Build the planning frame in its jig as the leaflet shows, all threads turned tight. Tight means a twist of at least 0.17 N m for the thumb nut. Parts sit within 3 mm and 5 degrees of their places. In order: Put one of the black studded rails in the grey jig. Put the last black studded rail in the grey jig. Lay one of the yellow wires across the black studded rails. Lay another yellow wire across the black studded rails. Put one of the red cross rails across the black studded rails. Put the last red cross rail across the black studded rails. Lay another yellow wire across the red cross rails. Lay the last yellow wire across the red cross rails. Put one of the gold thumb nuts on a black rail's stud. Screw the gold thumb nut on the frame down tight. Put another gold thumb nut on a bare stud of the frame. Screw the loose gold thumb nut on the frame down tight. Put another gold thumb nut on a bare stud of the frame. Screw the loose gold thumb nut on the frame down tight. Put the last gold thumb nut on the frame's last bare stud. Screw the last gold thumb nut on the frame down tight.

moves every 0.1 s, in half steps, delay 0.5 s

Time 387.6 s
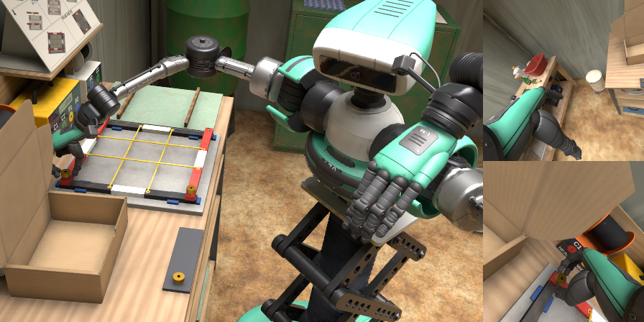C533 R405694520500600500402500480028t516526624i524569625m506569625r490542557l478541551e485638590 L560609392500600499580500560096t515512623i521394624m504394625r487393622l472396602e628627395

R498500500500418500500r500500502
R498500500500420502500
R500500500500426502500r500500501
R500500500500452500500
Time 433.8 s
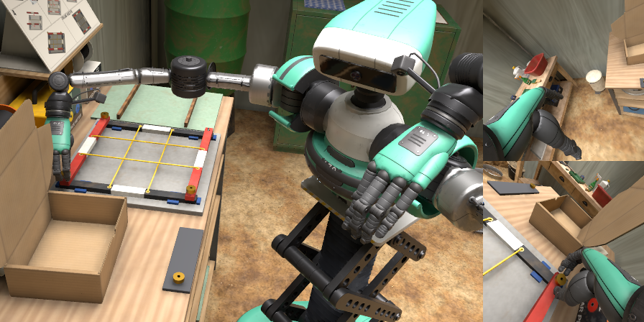C533 R404694520500600499511499401030t515525625i523570625m506569625r490540566l479539560e477644568 L559609392500600499580500560096t515512623i521394624m504394625r487393622l472396602e628627395

R500498502500508500500t500505500i500495500m500495500
R500500500500516500500t500505499m500497499e506492528
R500500500502540500500t501516494i499492497m500492496r500500498l500501498
R502500502500568500500t503525490i498488495m499489494r500500497l501500497
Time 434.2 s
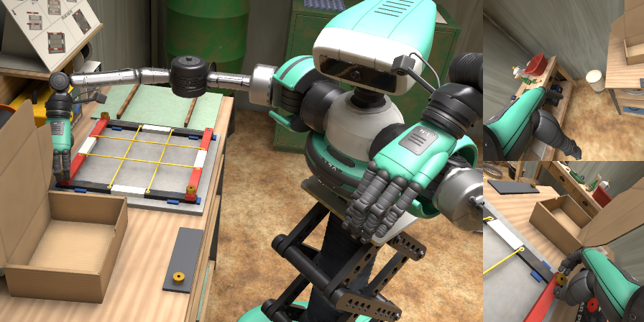C533 R404694520499600499511499401028t515526625i523569625m506568625r490540566l479539560e477644569 L559609392500600499580500560096t515512623i521394624m504394625r487393622l472396602e628627395

R502500502498582500500t503521492i498490496m499491496l501501497
R502498500498584500500t504522492i498488496m499490496r500500497l501501497
R502498498500582500500t505525490i498486495m500488495r500500497
R502498498500582500500l500500498e516482529
